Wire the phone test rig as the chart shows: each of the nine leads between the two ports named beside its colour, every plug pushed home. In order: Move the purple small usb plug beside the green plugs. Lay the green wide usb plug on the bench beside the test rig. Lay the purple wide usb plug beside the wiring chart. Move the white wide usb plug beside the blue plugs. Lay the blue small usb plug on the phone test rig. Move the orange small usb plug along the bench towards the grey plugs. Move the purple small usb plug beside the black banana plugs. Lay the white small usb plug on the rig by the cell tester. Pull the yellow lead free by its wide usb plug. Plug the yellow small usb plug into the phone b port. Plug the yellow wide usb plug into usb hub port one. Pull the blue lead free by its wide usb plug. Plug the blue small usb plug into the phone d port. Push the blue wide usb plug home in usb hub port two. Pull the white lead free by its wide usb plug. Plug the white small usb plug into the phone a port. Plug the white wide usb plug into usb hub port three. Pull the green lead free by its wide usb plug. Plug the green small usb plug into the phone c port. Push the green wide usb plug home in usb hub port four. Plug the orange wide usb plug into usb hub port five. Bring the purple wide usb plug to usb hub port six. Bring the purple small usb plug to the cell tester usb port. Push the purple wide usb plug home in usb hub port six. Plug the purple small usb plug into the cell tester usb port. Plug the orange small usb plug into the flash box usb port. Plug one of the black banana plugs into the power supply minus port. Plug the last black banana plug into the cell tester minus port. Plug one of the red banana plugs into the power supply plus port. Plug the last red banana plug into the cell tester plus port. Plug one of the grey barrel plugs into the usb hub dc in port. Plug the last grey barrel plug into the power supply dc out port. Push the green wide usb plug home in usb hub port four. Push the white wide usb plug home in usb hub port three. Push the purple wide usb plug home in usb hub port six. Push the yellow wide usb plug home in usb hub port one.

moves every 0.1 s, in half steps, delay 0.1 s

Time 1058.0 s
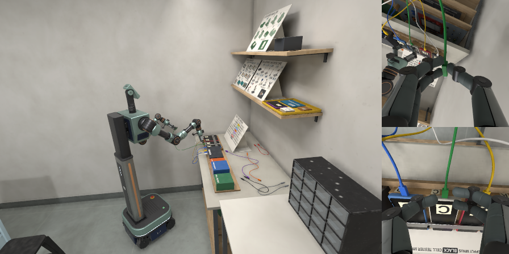C521 R513727729521598499486504599022t500480630i512519631m488519631e444691679 L439702779577564494482531593003t500510645i512490646m488490647e347713740

R463450484514500491500 L496498498
R451462473524500485500 L496498498
R441468461528500484500
R436462454528500484500 L495498497
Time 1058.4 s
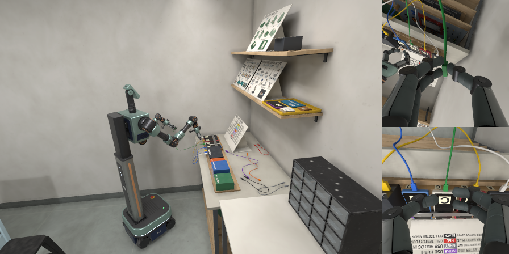C521 R506716727528596509486495599021t500480630i512519631m488519631e437698675 L438702779577564494482531593003t500510645i512490646m488490647e347713740

R432458447526502484500 L495498497502498499500
R437460449521502485500
R459474466514500491500
R484490487
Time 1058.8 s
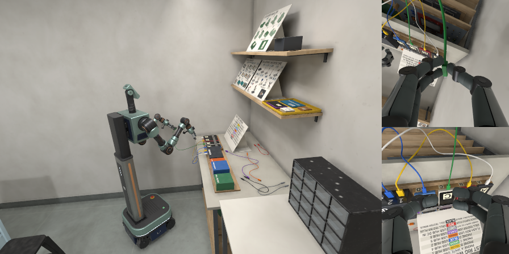C521 R493708717539588526485478596021t500481630i512519631m488519631e424709665 L438702779577563495481530593003t500510645i512490646m488490647e346713739

R499498498500500500500 L500500500
hold
hold
hold
